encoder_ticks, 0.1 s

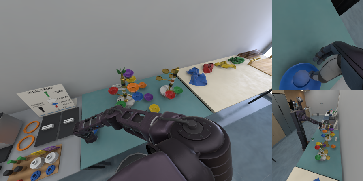R joints 53 -10 -100 44 67 -64 -118, 453 97 39, 57 0 -82, -82 0 -57, 24, tips 13 21 104, 20 58 105, 5 58 106, -8 34 56, -18 33 50. Torso joints 784. Base. Head -36 49. Camera 114 -46 762, 53 -38 -76, -58 -81 0
2651,1936,909,2546,2809,1321,709,24,13,21,104,20,58,105,5,58,106,-8,34,56,-18,33,50,784,0,0,2048,1644,2609

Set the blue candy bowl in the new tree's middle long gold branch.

2632,1911,933,2478,2796,1333,664,24,13,21,104,20,57,105,5,57,105,-8,34,55,-18,33,50,783,0,0,2048,1645,2609
